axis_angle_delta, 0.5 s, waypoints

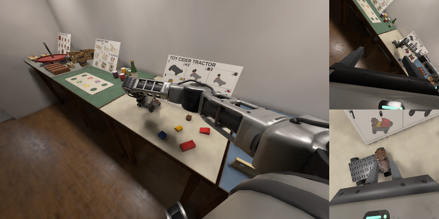R 620 -207 52, 23 -53 -82, -92 -39 0, 30. L 333 411 372, 71 -55 -44, -39 -83 40, 110. Base. Head -26 40. Camera 116 -38 453, 68 -34 -65, -44 -90 0

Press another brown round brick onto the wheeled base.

right position: 0.0 0.0 -0.1; gripper: 4.1
left position: 0.0 0.0 0.0
base: 0.0 0.0 0.0
head: 0.1 0.0
